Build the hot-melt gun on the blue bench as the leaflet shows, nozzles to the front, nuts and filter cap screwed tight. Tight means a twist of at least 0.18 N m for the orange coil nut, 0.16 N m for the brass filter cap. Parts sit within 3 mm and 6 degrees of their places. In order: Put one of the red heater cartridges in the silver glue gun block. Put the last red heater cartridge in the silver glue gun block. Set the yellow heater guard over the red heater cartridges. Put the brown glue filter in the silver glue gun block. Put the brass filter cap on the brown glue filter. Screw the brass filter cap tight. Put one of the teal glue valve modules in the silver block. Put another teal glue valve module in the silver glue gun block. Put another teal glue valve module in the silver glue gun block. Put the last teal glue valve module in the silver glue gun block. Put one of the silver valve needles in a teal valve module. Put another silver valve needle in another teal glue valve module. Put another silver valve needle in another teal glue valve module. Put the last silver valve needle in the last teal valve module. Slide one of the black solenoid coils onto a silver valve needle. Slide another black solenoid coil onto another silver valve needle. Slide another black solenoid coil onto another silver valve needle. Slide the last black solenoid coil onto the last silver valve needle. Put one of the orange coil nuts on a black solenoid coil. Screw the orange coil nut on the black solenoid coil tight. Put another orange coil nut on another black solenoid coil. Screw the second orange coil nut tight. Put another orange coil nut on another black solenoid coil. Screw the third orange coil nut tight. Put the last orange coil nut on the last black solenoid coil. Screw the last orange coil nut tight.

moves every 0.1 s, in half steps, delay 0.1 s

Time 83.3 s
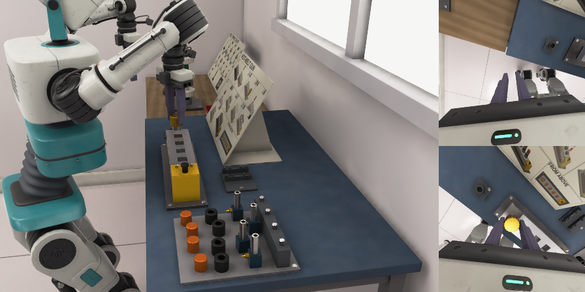C525 R466632576500600500559500419041e481541506 L420616643500600500555500417021e354569673

R501502498500606500500
R501502498500596500500
R501502498500582500500e475474507
R501502498500552500500
hold
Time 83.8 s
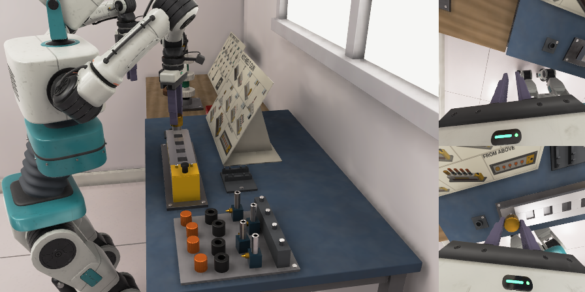C525 R466632576500600500469500405041e475533508 L420616643500600500555500417021e354569673

hold
R501502498500500500514
R501502498500500500509
hold
hold
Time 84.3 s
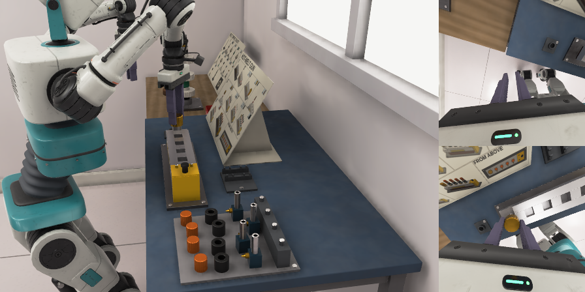C525 R466632575500600500461500408051e474532508 L420616643500600500555500417021e354569673

hold
hold
R499498502500498500500
R499500502500474500500
R500500500500442500500
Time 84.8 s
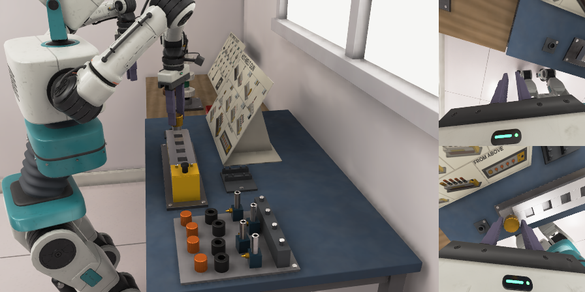C525 R466632576500600500464500407050e474532508 L420615643500600500555500417021e354569673

R500500500500416500500
R500500500500400500500e523526495
R500500500500394500500
R500500500501392498500
R500500500500392500500e518528495
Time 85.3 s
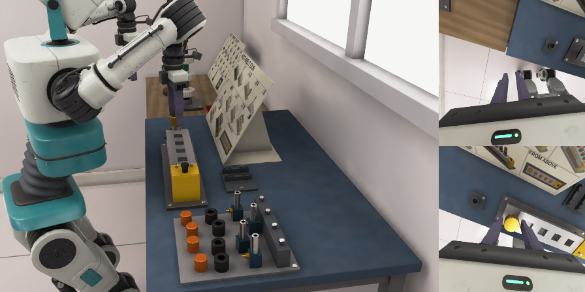C525 R466632575500600500549500413050e480539506 L420615643500600500555500417021e354569673

R500500500498394499500
R500500500498394499500
R500500500500392500500e516526497
R502500501500392500500
R500500500500392500500e511522499
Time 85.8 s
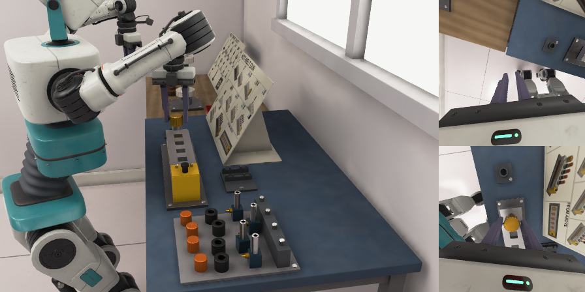C525 R466632575500600500600500499050e486547505 L420615643500600500555500417021e354569673

R500502500500392500500
R500500500500392500500
R500500500501392498500e508520500
R500500500501392498500
R500500500500392500500
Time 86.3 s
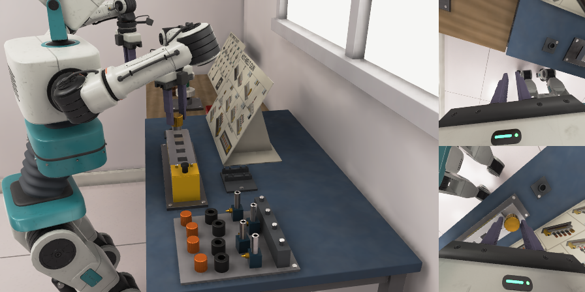C525 R466632575500600500551499586050e489554504 L420616643500600500555500417021e354569673

R500502500498394499500e508520502
R499500502500394500500
R499498502500392500500e506518502
R500500500500392500500
R500502500500392500500e504514501
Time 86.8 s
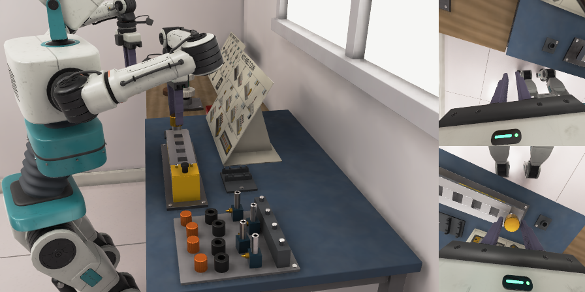C525 R466632576500600500452500588050e491560505 L420616643500600500555500417021e354569673

R500502500500404500500
R500500500500420500500
R501500498500450500500
R500500500500480500500
R500500500
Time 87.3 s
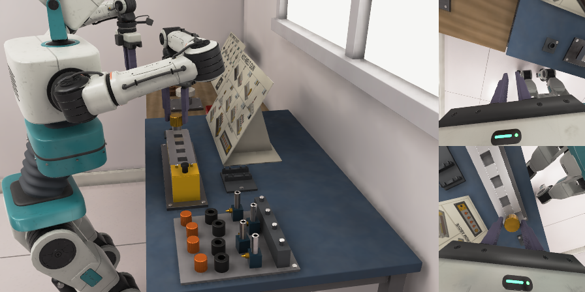C525 R466632575499600500406499535050e492564505 L420616643500600500555500417021e354569673

R500500500500502500460
R500500500500502500460
R500500500500500500460
R500500500500500500460
R500500500500502500490
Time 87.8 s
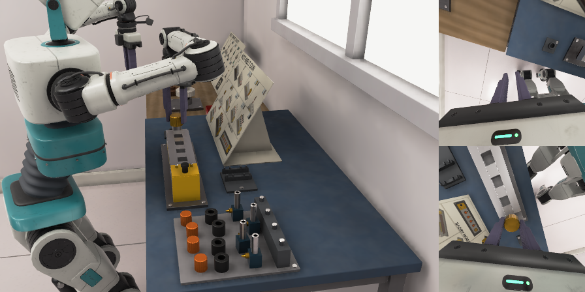C525 R466632576499600500406499535041e492564505 L420616643500600500555500417021e354569673

R500500500500526500490
R500500500500558500490e496486499
R500500500500584500500
R500500500500600500500
R500500500500606500500e494478498
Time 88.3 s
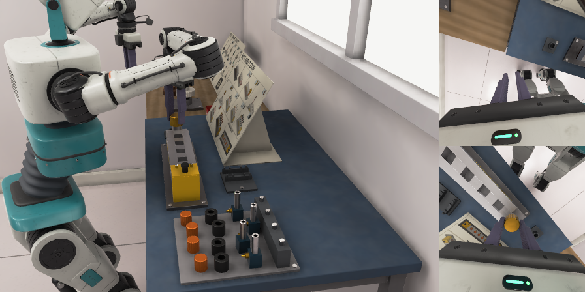C525 R466632576499600500434500576041e492562505 L420616643500600500555500417021e354569673

R500500500500608500500
R500500500500608500500
R500500500500608500500e492478500
R500500500500608500500
R500500500500608500500e492478500
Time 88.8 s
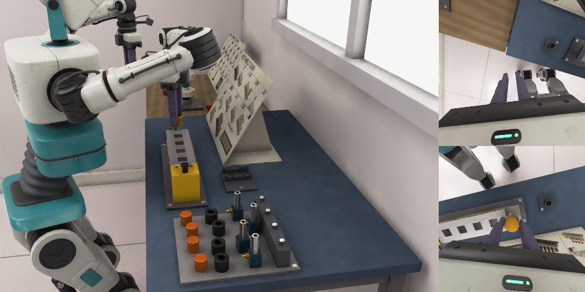C525 R466632576500600500532500595041e490557505 L420616643500600500555500417021e354569673

R500500500500608500500
R500500500500608500500e489474501
R500500500500608500500
R501500498500608500500e487474500
R501500498500608500500
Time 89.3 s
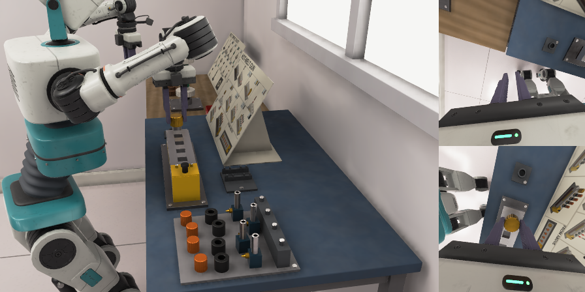C525 R466632576500600500598500520041e487550505 L420616643500600500555500417021e354569673

R501500498500608500500e485474502
R501500498500608500500
R501500498500608500500e482472503
R501500498500608500500
R501500498500606500500e479470506
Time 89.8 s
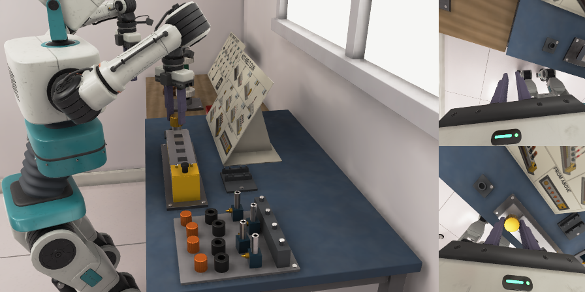C525 R466632576500600500567500426041e483543506 L420616643500600500555500417021e354569673

R501500498500606500500
R501502498501608498500
R501502498501598498500e474470509
R501502498500582500500
R501500498500550500500
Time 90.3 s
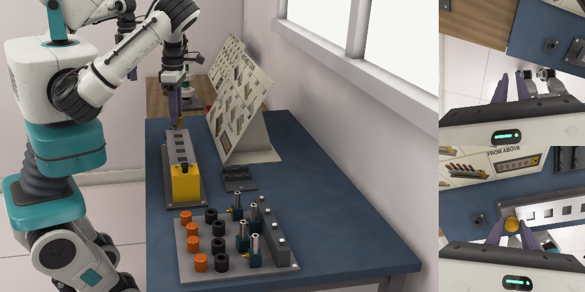C525 R466632576500600500476500403041e477535507 L420616643500600500555500417021e354569673

R501500498500518500500
hold
hold
R501500498500500500514
R501500498500498500509
R501500498500498500500
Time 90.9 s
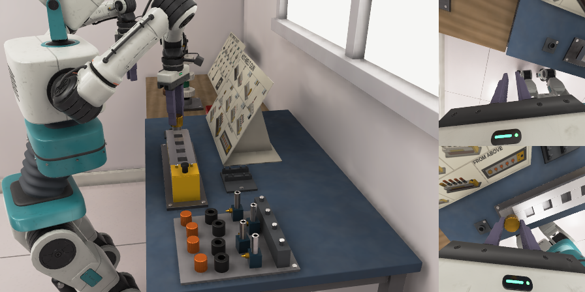C525 R466632576500600500461500408041e475533508 L420616643500600500555500417021e354569673

hold
R500500500500488500500
R499500502500458500500e509510499
R499500502500428500500
R500500500500406500500e523526493
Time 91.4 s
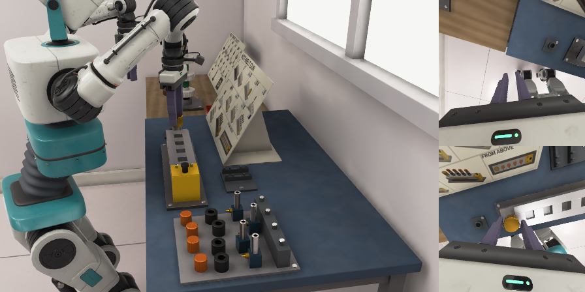C525 R466632576500600500482500402050e476534508 L420616643500600500555500417021e354569673

R500500500500396500500
R500500500500394500500e523530495
R500502500498392499500
R500500500498392499500e518528497
R502500501500392500500
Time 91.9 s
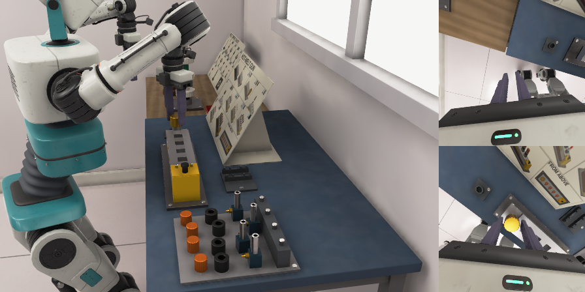C525 R466632575500600500574500432050e483543506 L420616643500600500555500417021e354569673

R500500500500392500500e516526497
R500500500500392500500
R500500500500392500500e511524499
R500502500500394500500
R500500500500394500500
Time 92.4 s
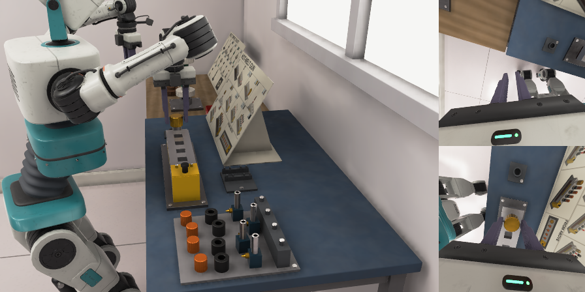C525 R466632575500600500595500530050e487550505 L420616643500600500555500417021e354569673

R500500500499392497500e510522501
R500500500501392498500e506514502
R499500502500392500500
R500500500500392500500
R500500500500392500500e506518502
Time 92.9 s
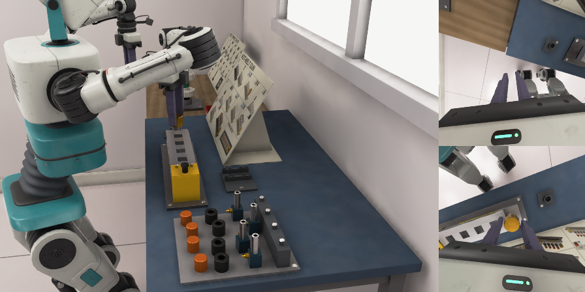C525 R466632576500600500523500597050e490557504 L420616643500600500555500417021e354569673

R500500500498392499500
R500500500498392499500
R500500500500392500500e504516499
R500500500502398501500
R500500500500410500500
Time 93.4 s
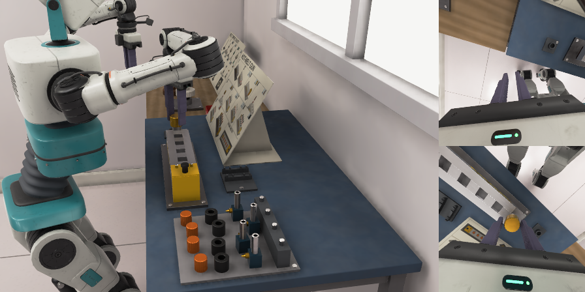C525 R466632575500600500428500569050e491562505 L420616643500600500555500417021e354569673

R500502500500434500500
R499500502500466500500
Re500496500
hold
R500500500500502500460
